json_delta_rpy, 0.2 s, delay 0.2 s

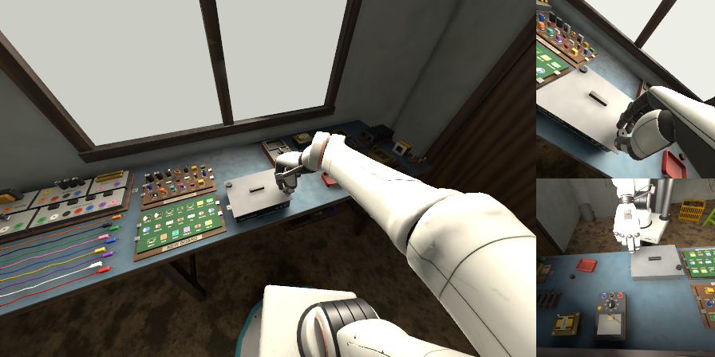R 479 129 96, 1 0 -100, 90 44 1, 15, tips 22 45 177, 34 80 178, 9 82 178, -15 60 79, -31 59 72. Base. Head 4 45. Camera 21 163 606, 70 5 -71, 8 -100 0

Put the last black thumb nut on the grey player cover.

{"arm": {"position": {"x": -0.1, "y": -0.1, "z": -2.2}, "grip": 0.00}}
